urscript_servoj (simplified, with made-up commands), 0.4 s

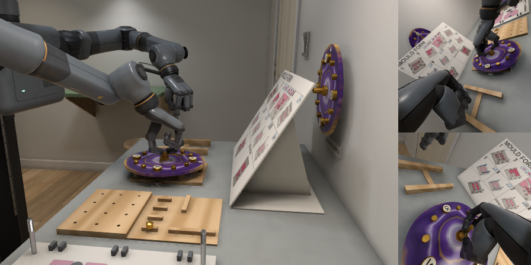R joints 82 66 -95 125 51 -50 63, 533 -77 41, -6 -9 -99, 88 47 -9, 4, tips 12 29 107, 25 55 107, 6 45 64, -14 42 57. L joints 67 87 -71 115 -90 43 -172, 507 156 101, 0 0 -100, -80 60 0, 0, tips 23 -44 81, 24 -48 124, 6 -44 75, -13 -40 67. Torso joints 626. Base. Camera 764 -876 313, -17 95 -25, 98 18 0
right: servoj([1.4274, 1.1556, -1.6662, 2.1753, 0.8887, -0.8808, 1.1024])
right: rq_move(244)
right: set_thumb([0.012, 0.029, 0.107])
right: set_index([0.025, 0.055, 0.107])
right: set_middle([0.006, 0.045, 0.064])
right: set_ring([-0.014, 0.042, 0.057])
left: servoj([1.1763, 1.5220, -1.2347, 2.0024, -1.5640, 0.7489, -3.0067])
left: rq_move(255)
left: set_thumb([0.023, -0.044, 0.081])
left: set_index([0.024, -0.048, 0.124])
left: set_middle([0.006, -0.044, 0.075])
left: set_ring([-0.013, -0.040, 0.067])
set_torso([0.626])
set_base([0.000, 0.000, 0.0000])

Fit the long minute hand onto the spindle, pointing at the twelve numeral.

right: servoj([1.4594, 1.1697, -1.6615, 2.1887, 0.9303, -0.8882, 1.0860])
right: rq_move(224)
right: set_thumb([0.016, 0.026, 0.107])
right: set_index([0.026, 0.064, 0.108])
right: set_middle([0.006, 0.043, 0.071])
right: set_ring([-0.013, 0.041, 0.062])
left: servoj([1.1756, 1.5218, -1.2352, 2.0020, -1.5646, 0.7480, -3.0070])
left: set_index([0.023, -0.046, 0.124])
set_base([0.000, 0.000, -0.0006])
